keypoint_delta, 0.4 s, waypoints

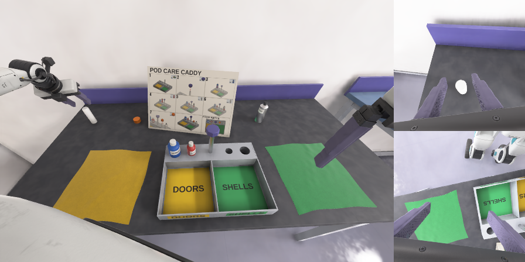R 324 254 140, 0 100 0, -95 0 31, 128. L -566 403 581, -17 82 54, 95 0 30, 56. Base. Head 18 46. Camera 533, 0 72 69, 100 0 0

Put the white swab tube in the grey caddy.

R500500500 L501555500498500502498500501 B500500500
